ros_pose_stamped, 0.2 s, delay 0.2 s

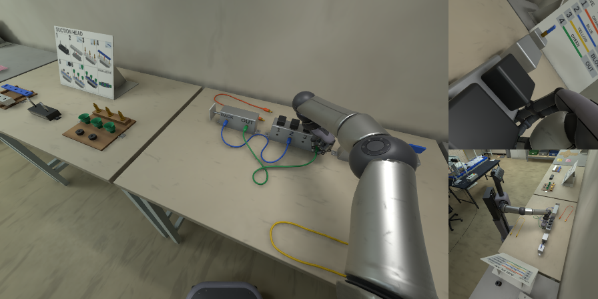R 552 -344 896, -8 -2 -100, -48 -88 5, 6, tips 8 26 104, 24 46 106, 6 45 106, -8 37 47. Base. Head 0 49. Camera 123 0 1385, 66 0 -75, 0 -100 0
pose: {position: {x: 0.5521, y: -0.3439, z: 0.8964}, orientation: {x: 0.968, y: -0.247, z: -0.036, w: 0.018}}
gripper: {position: 0.0064}
thumb: {thumb_x: 0.0083, thumb_y: 0.0261, thumb_z: 0.1044}
index: {index_x: 0.0236, index_y: 0.0456, index_z: 0.1063}
middle: {middle_x: 0.0062, middle_y: 0.0446, middle_z: 0.1057}
ring: {ring_x: -0.0082, ring_y: 0.0367, ring_z: 0.0465}
base: {forward: 0.0000, left: 0.0000, turn_left: 0.000}
head: {pan: 0.002, tilt: 0.850}

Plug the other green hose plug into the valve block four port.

pose: {position: {x: 0.5633, y: -0.3462, z: 0.8972}, orientation: {x: 0.969, y: -0.244, z: -0.028, w: 0.017}}
gripper: {position: 0.0000}
thumb: {thumb_x: 0.0159, thumb_y: 0.0572, thumb_z: 0.0904}
index: {index_x: 0.0156, index_y: 0.0276, index_z: 0.0985}
middle: {middle_x: 0.0039, middle_y: 0.0284, middle_z: 0.0968}
head: {pan: 0.003, tilt: 0.850}
